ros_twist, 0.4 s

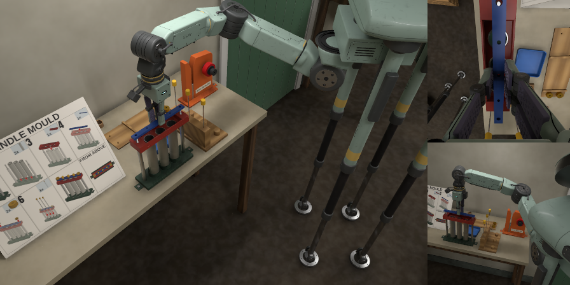R 755 229 238, 0 0 -100, 78 -63 0, 16. Base. Camera 525 1042 1003, 5 -69 -73, -100 -8 1

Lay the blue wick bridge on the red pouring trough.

twist: {linear: {x: -0.001, y: 0.000, z: -0.024}, angular: {x: 0.00, y: 0.00, z: 0.00}}
gripper: {position: 0.008}
cmd_vel: {linear: {x: 0.000, y: 0.000}, angular: {z: 0.000}}
